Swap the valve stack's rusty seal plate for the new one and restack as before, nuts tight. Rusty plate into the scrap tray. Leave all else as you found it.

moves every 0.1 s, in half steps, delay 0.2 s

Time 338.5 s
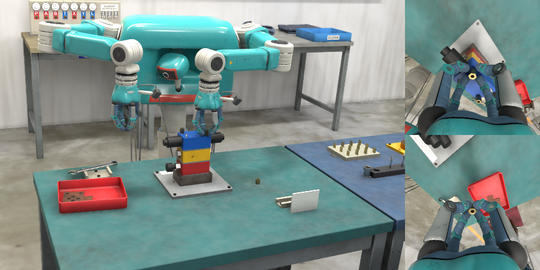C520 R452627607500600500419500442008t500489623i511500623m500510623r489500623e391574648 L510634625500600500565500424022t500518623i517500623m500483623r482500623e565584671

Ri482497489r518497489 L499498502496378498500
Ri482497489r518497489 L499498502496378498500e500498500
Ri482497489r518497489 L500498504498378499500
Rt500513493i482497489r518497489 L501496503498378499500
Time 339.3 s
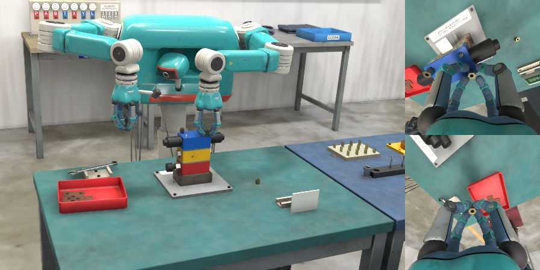C520 R452627607500600500419500442008t500489623i511500623m500510623r489500623e391574648 L510634625500600500560500580022t500518623i517500623m500482623r482500623e565586672

Ri482497489r518497489 L499496502498378499500
Ri482497489r518497489 L499496502496378498500
Ri482497489r518497489 L501498503496378498500e504502502
Ri482497489r518497489 L501498503496378498500
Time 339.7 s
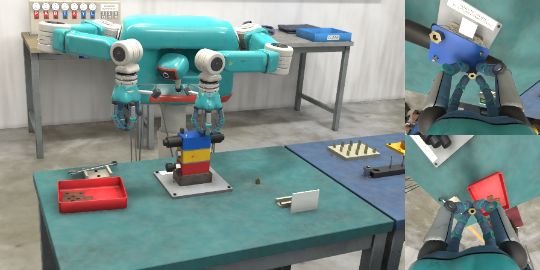C520 R452627607500600500419500442008t500489623i511500623m500510623r489500623e391574648 L510634625500600500474500597022t500518623i517500623m500482623r482500623e564586671

Ri482497489r518497489 L499498502496378498500
Ri482497489r518497489 L499498502496378498500
Ri482497489r518497489 L499496502496378498500t500496500i497500500m500504500r503500500e500500500
Ri482497489r518497489 L499496502496378498500i496500500m500505500r504500500
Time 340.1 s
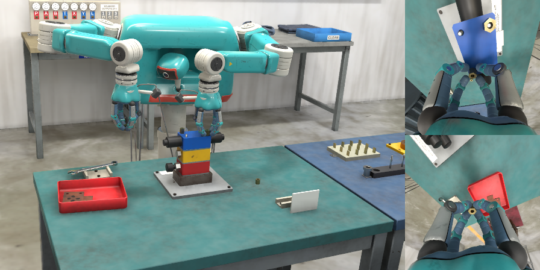C520 R452627607500600500419500442008t500489623i511500623m500510623r489500623e391574648 L510635625500600500409500540022t500518623i517500623m500482623r482500623e564587671

Rt500513492i482497489r518497489 L499496502496386500500t500496500i496500500m500505500r504500500
Ri482497489r518497489 L501498503497428501500t500496500i496500500m500505500r505500500
Ri482497489r518497489 L501496503500472500500t500496500i495500500m500505500r505500500
Ri482497489r518497489 Lt500496500m500505500r505500500
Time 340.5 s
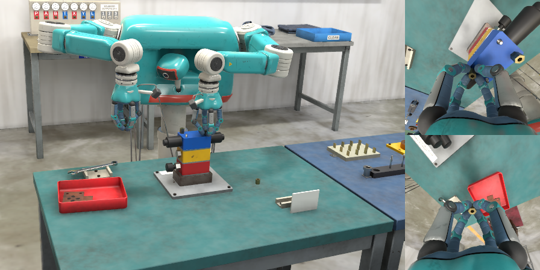C520 R452627607500600500419500442008t500489623i511500623m500510623r489500623e391574648 L510634625500600500406500467013t500514623i514500623m500487623r486500623e565588672

Ri482497489r518497489 Lt500501500i500500499m500506500r501500500
Ri482497489r518497489 L499498502500510500500t500495497i492500496m500508495r507500496
Ri482497489r518497489 L499498502500550500500t500490494i485500491m500515490r514500491
Ri482497489r518497489 L499498502502594501500t500489494r514500492
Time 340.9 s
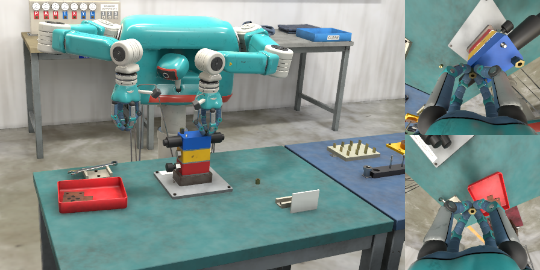C520 R452627607500600500419500442008t500489623i511500623m500510623r489500623e391574648 L510634625500600500406500467010t500513623i513500623m500490625r488500623e564588671

Ri482497489r518497489 L499496502502618501500t500490495r512500493e504494502
Ri482497489r518497489 L499496502504622502500m500513492
Ri482497489r518497489 L499496502504622502500t500490495m500514492r513500493
Ri482497489r518497489 L498496504504622502500i487500493m500513492r512500493e502492501
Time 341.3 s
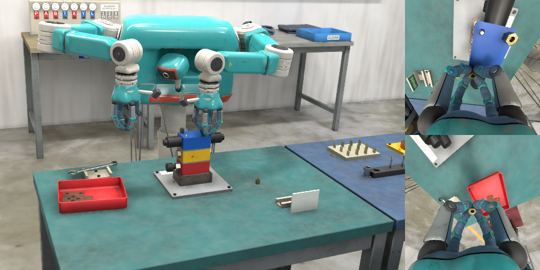C520 R452627607500600500419500442008t500489623i511500623m500510623r489500623e391574648 L510635625500600500410500543008t500512623i512500623m500490623r489500622e565587671

Ri482497489r518497489 L498496504502622501500t500491495
Ri482497489r518497489 L500496504502622501500m500514492
Ri482497489r518497489 L501496503504622502500t500490495i485500492m500516491r514500493
Ri482497489r518497489 L501496503504622502500t500488494i483500490m500518489r516500491
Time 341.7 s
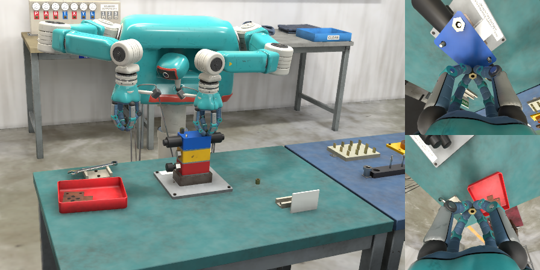C520 R452627607500600500419500442008t500489623i511500623m500510623r489500623e391574648 L510635625500600500477500597009t500512623i512500623m500490623r489500622e565586671

Ri482497489r518497489 L501496503504622502500t500487493i481500489m500520488r517500490e502494501
Ri482497489r518497489 L501496503502622501500
Ri482497489r518497489 L501496503502622501500
Ri482497489r518497489 L501496503502622501500
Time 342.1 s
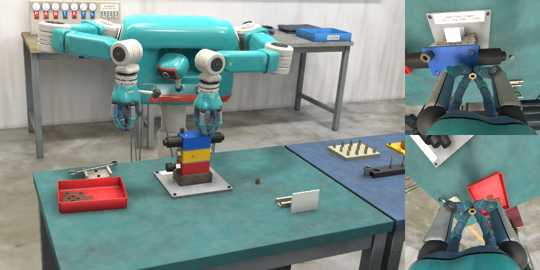C520 R452627607500600500419500442008t500489623i511500623m500510623r489500623e391574648 L509635625500600500562500579008t500511623i511500622m500490623r489500622e565585671

Ri482497489r518497489 L501496503503622499500t500489494i483500491m501518489r516500491e498494499
Ri482497489r518497489 L501496503503622499500t500487492i482500489m501520487r517500489
Ri482497489r518497489 L501496503504622502500
Ri482497489r518497489 L501496503504622502500
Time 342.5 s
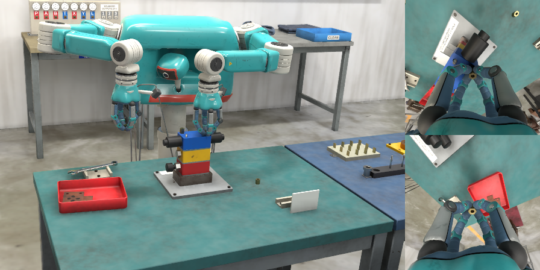C520 R452627607500600500419500442008t500489623i511500623m500510623r489500623e391574648 L509635625500600500600500501008t500511623i511500623m500490623r489500622e565585671

Ri482497489r518497490 L502496501502622501500e502490501
Ri482497489r518497490 L502496501502622501500
Rt500511494i483500489m500483489r517500490 L502496501502622501500t500489494m500518489r516500490
L502496501502622501500
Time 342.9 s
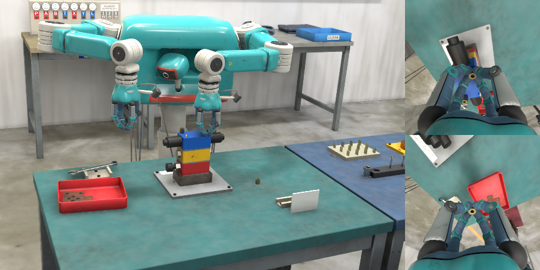C520 R452627607500600500419500442004t500491622i509500622m500508622r490500622e391574648 L509635625500600500563500422005t500510622i510500622m500491622r491500621e565584671

L502496501502622501500r517500490
L500496500502622501500
L500498500502622501500e500494500
L500498500502614501500t500491495i486500492m500515491r514500492
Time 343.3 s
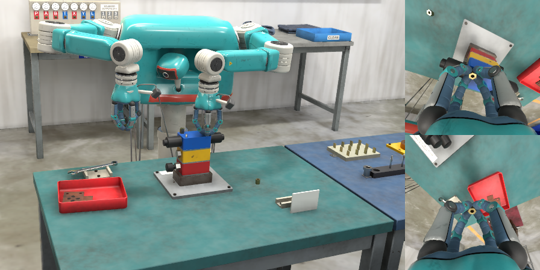C520 R452627607500600500419500442007t500490623i510500623m500510623r489500623e391574648 L509635625500600500479500402008t500511623i511500622m500490623r490500622e565584671

L499496502502574501500t500497498i495500497m500506497r505500497
L499496502502520501500t500501500i501500500m500499500r499500500
L499496502500454500500t500502500i502500500m500498500r498500500
L499496502496406498500t500503500i503500500m500497500r497500500
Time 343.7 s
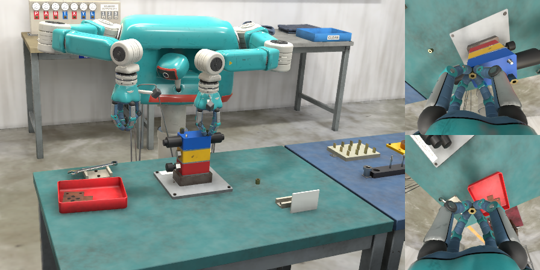C520 R452627607500600500419500442007t500489623i510500623m500510623r489500623e391574648 L509634625500600500432500426010t500512623i512500623m500489624r488500623e565584671

L499498502496384498500t500504499i504500499m500497499r497500499
L499498502496378498500t500504500i504500500m500495500r496500500e498496499
L499498502496378498500
L499496502496378498500m500497500
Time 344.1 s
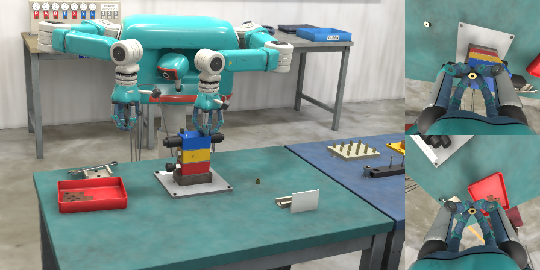C520 R452627607500600500419500442007t500489623i510500623m500510623r489500623e391574648 L509635625500600500503500400017t500516622i515500622m500485623r485500622e565584671

L501498503498378499500
L501498503498378499500
L499498502496378498500e498498499
L499496502496378498500
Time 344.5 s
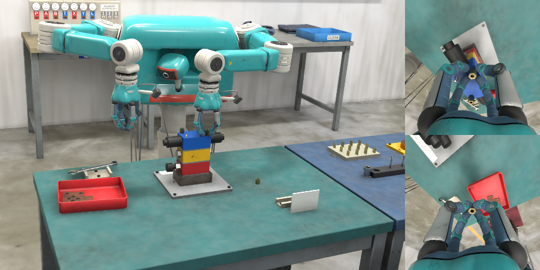C520 R452627607500600500419500442007t500489623i510500623m500510623r489500623e391574648 L510635625500600501580500440021t500517623i517500623m500483623r483500623e565585671

Ri482500489r516500489 L499496502496378498500
L499498502496378498500
L499498502496378498500
L499496502498378499500e500498500
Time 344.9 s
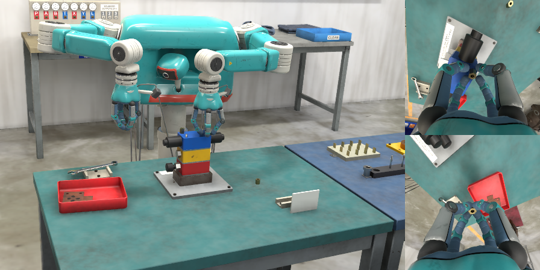C520 R452627607500600500419500442003t500491622i508500622m500507622r491500622e391574648 L509635625500600500597500525021t500517623i517500623m500483623r483500623e564585671

L501496503498378499500
L501496503496378498500t500496500i497500500m500504500r504500500
L499498502496378498500i496500500m500505500
L499498502496386498500t500495500r505500500
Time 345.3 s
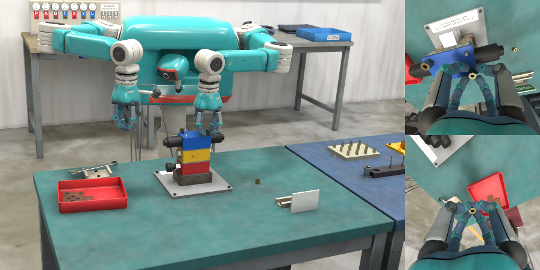C520 R452627607500600500419500442002t500491622i508500622m500507621r491500621e391574648 L510634625500600500541499591020t500517623i517500623m500483623r483500623e565585671

Rt500512493r516500490 L499498502498428499500t500496500i496500500m500505500r505500500
L499498502498472499500i496500500m500505500r505500500
Lt500501500i496500501m500501500r505500500
Ri482500489m500485491 Lt500499499i499500500m500502499r501500499
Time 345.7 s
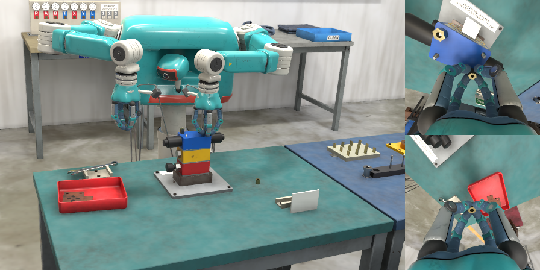C520 R452627607500600500419500442005t500489623i509500623m500507621r491500622e391574648 L510635625500600500487500599012t500513624i513500623m500487624r488500623e564586671

Rm500485491r517500490 L499498502499508502500t500492496i490500495m500512494r511500494
L499498502501546503500t500480489i475500482m500527482r525500482
Rm500485490 L501496503502588501500t500471478i464500466m500538465r536500466
L499496502502606501500t500468473i462500459m500541456r539500458e498492499
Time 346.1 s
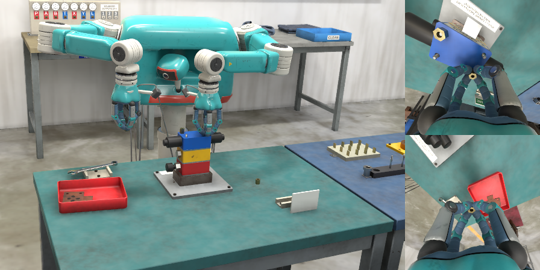C520 R452627607500600500419500442002t500490623i508500622m500506621r491500622e391574648 L509635625500600500500500600008t500511623i509500622m500490623r491500622e565586671

L499496502502610501500
L499496502502610501500m500540457
L499496502503612499500
Rm500486491 L501496503504612500500
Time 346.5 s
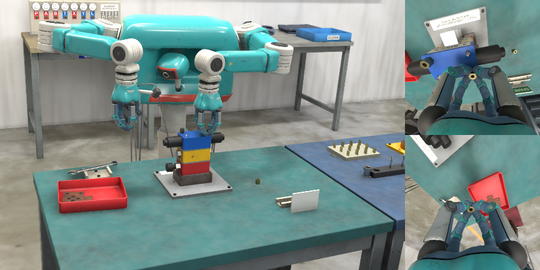C520 R452627607500600500419500442004t500488624i508500622m500505621r491500622e391574648 L509635625500600500571500570006t500510622i510500622m500491622r491500622e565585671

L501496503504612502500e502494501
L501496503502610501500
Rt500518490i483499489m500487492r517499490 L501496503502612501500
L501496503502612501500
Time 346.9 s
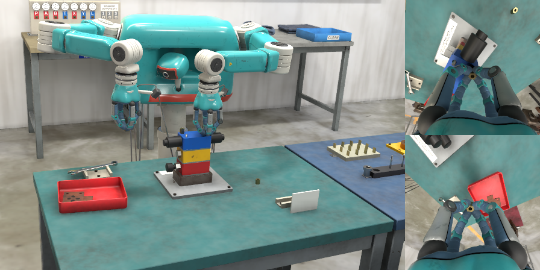C520 R452627607500600500419500442006t500486625i509500623m500506621r490500622e391573648 L509635625500600500600500497006t500510622i510500622m500490622r491500622e565585671

Ri483499489r517499490 L501496503504612502500
Ri483498489r517498489 L501496503502612501500
Rt500519489i483498489r517498490 L501496503502612501500e502494501
Ri483498489r517498490 L501496503502614501500
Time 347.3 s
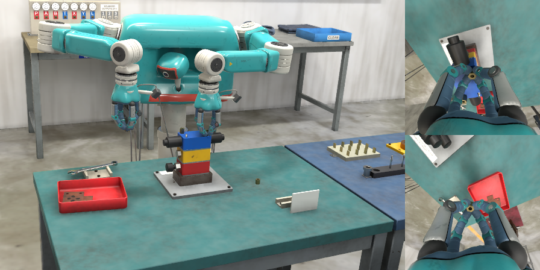C520 R452627607500600500419500442007t500486625i509500623m500506621r490500622e391573648 L509635625500600500567500425006t500510622i511500622m500491622r490500622e565585671

Ri484498490r516498490 L503496499502606501500
Ri484497490r516497490 L501496498500568500500
Ri484497490r516497490 Lt500470474i465500464r540500457
Ri484497490r516497490 Li467500465m500539456r542500455
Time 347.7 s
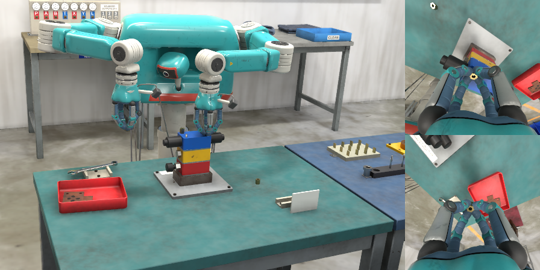C520 R453627607500600500419500442005t500486624i508500622m500505621r491500622e391573648 L510635625500600500505500400004t500509622i506500620m500492622r489500623e565584672

Rt500512493i482500488m500485490r518500489 L493498501500502500500i467500463m500538458
hold
L491498500
hold
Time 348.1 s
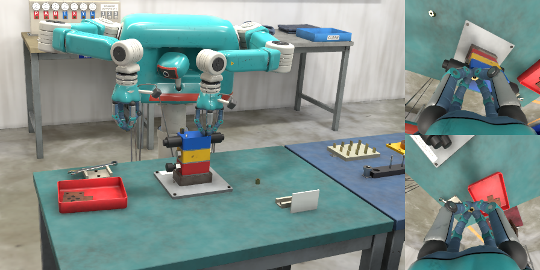C520 R453627607500600500419500442001t500490622i508500622m500505621r491500622e391573648 L511634625500600501502501400000t500506620i502500619m500494621r487500624e566584672

Lt500477480i472500470m500534464r542500458
L487498500t500490492i487500488m500519484r528500479
L487496500t500507501i509500502m500496499r504500495
Lt500515504i518500505m500486503r494500499
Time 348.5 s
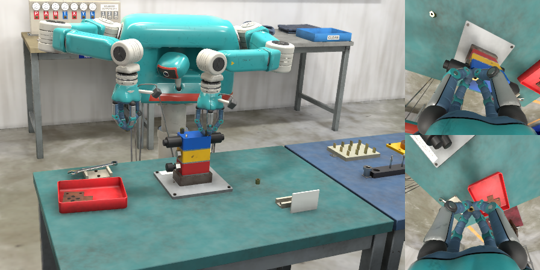C520 R453627608500600500419500442001t500490623i508500622m500505621r491500622e391573648 L511634625501600501502501400000t500505619i502500618m500494621r486500625e565584672

L488482501t500516505i520500506m500485503r494500499
L499460502t500513503i518500504m500486502r491500500
R513496506500492500500 L522456504498474499500t500502501i505500502m500496501r498500501
R532496511500480500500 L548474505498432499500t500497499i499500500m500501500r501500500e540482508
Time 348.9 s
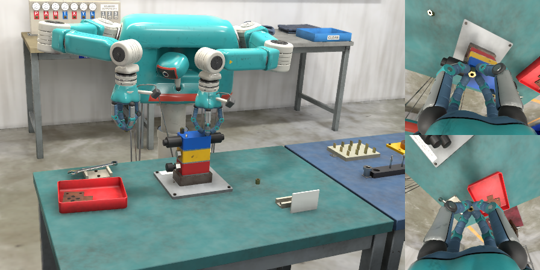C520 R452627607500600500419500442003t500488623i508500622m500505621r491500623e391573648 L510631625500600500501500400027t500521624i519500623m500481623r481500623e565582671

R561498516500460500500t500516491i483500489m500486491r517500489 L568494506498400499500
R587496521500438500500 L579504506498386499500i497500499
R603494526500420500500 L578506508498384499500t500499500m500502500r501500500
R610496530500410500500 L577510510498382499500
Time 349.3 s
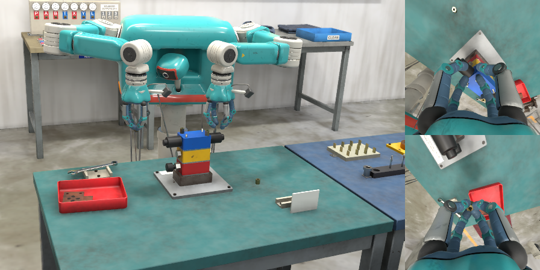C520 R464627610500600500438500421005t500486625i508500622m500505621r490500623e400574646 L523628626500600500561500421024t500518623i519500623m500481623r482500623e576581674

R608498529500408500500t500519489i483499489m500487491r517499489 L574516508498382499500i499500500
R603498526500412500500 L573524506499382497500e550512526
R583502521500428500500i483499490m500487492r517499490 L568536506499384497500e545516526
R554510517500448500500i483498490r517498490 L561548507499388497500e538520522
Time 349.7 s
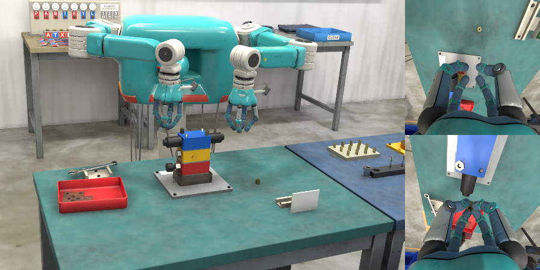C520 R487627616500600500499500400007t500485625i508500622m500505621r490500623e420575645 L539632627500600500600500495022t500518623i518500623m500482623r482500623e588583680

R529512509499470497500i483498490r517498490 L550560506498390499500
R510504502499486497500i483498489r517498489 L540566504498392499500
Ri483498489r517498489 L531572504499394497500
Ri483498489r517498489 L527576504499394497500
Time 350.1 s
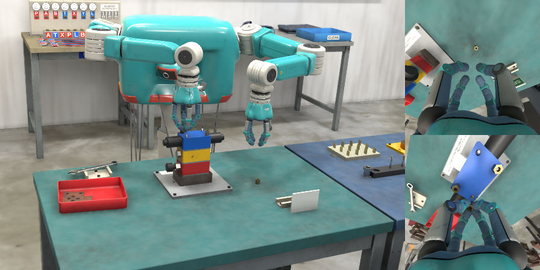C520 R495629618500600500526500403007t500485625i509500623m500505621r490500623e427577645 L550645628500600500572500570022t500518623i518500623m500482623r482500623e595590685

Ri483497490r517497490 L522572504497394496500
Ri483497490r517497490 L518562504496394498500
Rt500520488i483497490r517497490 L512542503498418499500
Ri483497489m500487492r517497490 L505518503498458499500
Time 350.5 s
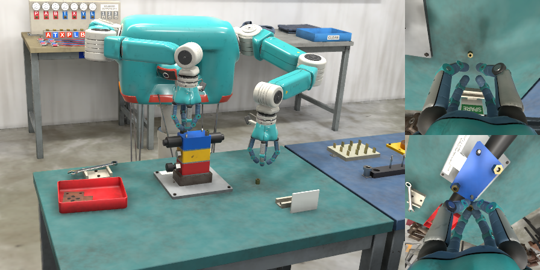C520 R495629618501600500526500403007t500485625i509500623m500505621r490500623e427577645 L556661628500600500502500600022t500518623i518500623m500482623r482500623e597599687

Ri483497489r517497490
Ri483496489r517496490 L499496502500500500500
Ri483496490r517496490
Ri484496490r517496490
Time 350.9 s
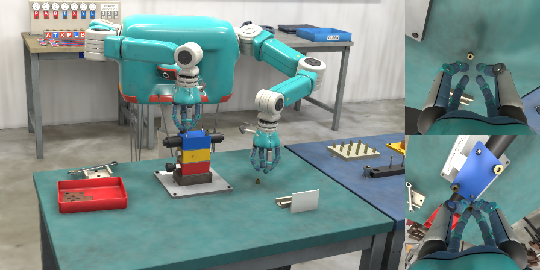C520 R495629618501600500526500403007t500485625i509500623m500506621r490500623e427577645 L556663628500600500483500599022t500518623i518500623m500482623r482500623e597601688

R502498505500478500500i484496490m500488493r517496490
R504500506501436503500i484496490r517496490
R507502508501404503500i484496490r516496490
R507504508500392500500i484496490r516496490
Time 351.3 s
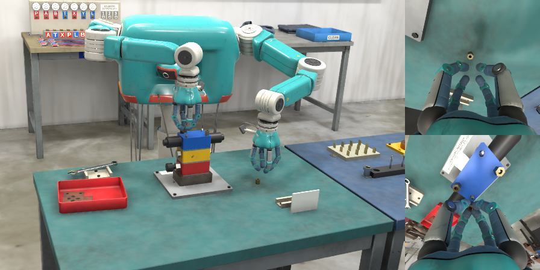C520 R495629619500600500545500411007t500485625i509500623m500506621r490500623e427577645 L556663628500600500484500599022t500518623i518500623m500482623r482500623e597601688

R505506509501414498500i484496490r516496490
R502508505500456500500t500521487i484496490r516496490
R501508503500486500500i484496490r516495490
R501510503i484495490m500489493r516495490
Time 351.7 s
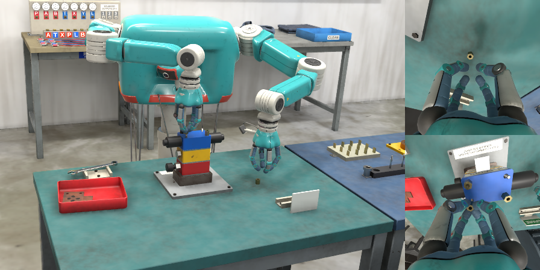C520 R496631620500600500587500451007t500486625i509500623m500506621r490500623e428578645 L556663628500600500484500599022t500518623i518500623m500482623r482500623e597601687

R499512502i484495490r516495490
Ri484495490r516495490 L499498502
Ri484495490m500489494r516495490
Ri483495489r516495490
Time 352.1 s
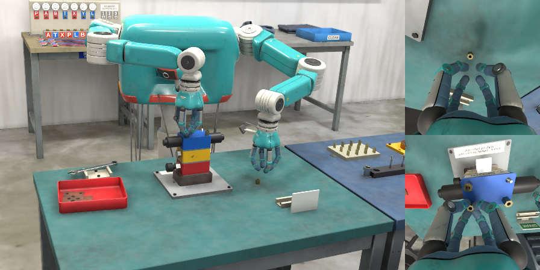C520 R497633620500600500588500452007t500486624i509500623m500506621r490500623e428579645 L556663628500600500484500599022t500518623i518500623m500482623r482500623e597601688

Ri483495489m500488493r516495490
R497500501499528502500i483495490r516495490 L495506502e498496499
R497500501499576502500i483495490r516495490 L486524507
R497500501500610500500i483495490r516495490 L481534508
R496500503498622499500i484495490r516495490 L483538508
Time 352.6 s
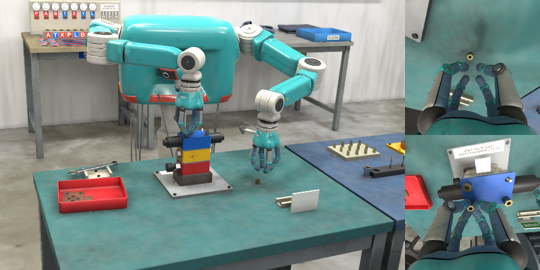C520 R497633620500600500580500440007t500486624i509500623m500507622r490500623e429579645 L556665628500600500484500599022t500518623i518500623m500482623r482500623e596601687

R498500504498624499500i484495490r516495490 L489534504
R500500504498624499500i484495490r516495490 L496530503
R499500506500624500500i484495490r517495490 L499522502t500495500i495500500m500505500r505500500
R502500505500624500500i484495490r517495490
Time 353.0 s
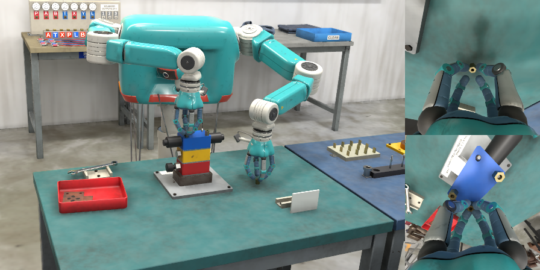C520 R496633619500600500505500400007t500486624i509500623m500507622r489500623e428579645 L553673629500600500483500599022t500518623i518500623m500482623r482500623e594606687

R504500506498624499500i484495490r517495490 L501500503t500495500i495500500m500506500r505500500
R504500506498624499500i484495490r517495490 Lt500495500i495500500m500506500r505500500
R506500505498624499500i484495491r517495490 L502498501t500495500i495500500m500506500r505500500
R506500505498624499500i484495491r517495490 Lt500499499i498500499m500503499r501500499
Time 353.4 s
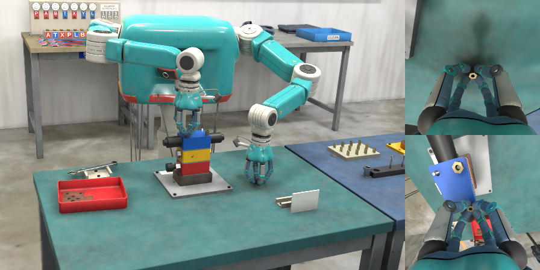C520 R495633620499600500425499434007t500486624i509500622m500507622r489500623e428578645 L552675630500600500484500599012t500513623i514500623m500487624r487500623e593606687

R507500503498624499500i484495491r517495490 Lt500495497i491500495m500509495r509500495
R508500502498624499500i484495490r517495490 Lt500490493i484500490m500516489r516500490
R508500502498624499500i484495490r517495490 Lt500486492i480500488m500520487r520500488
R509500500498624499500i484495490r517495490 Lm500518488
